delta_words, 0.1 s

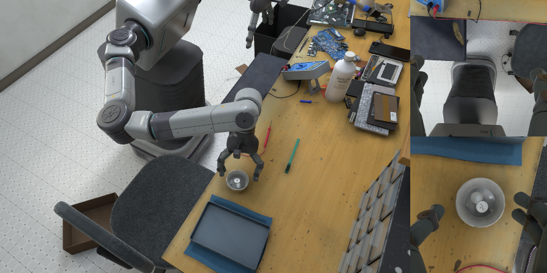R 43 807 456, -11 91 -39, -96 0 28, 86, tips 0 -52 145, 12 51 147, -12 51 147. L 135 588 873, 0 100 0, -52 0 -86, 126, tips 0 75 145, 12 -74 147, -12 -74 147. Camera 1609, -6 80 60, 100 8 0

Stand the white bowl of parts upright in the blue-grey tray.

R left 2 down 22 near 6 close 7t500506500i500498500m500498500 L right 0
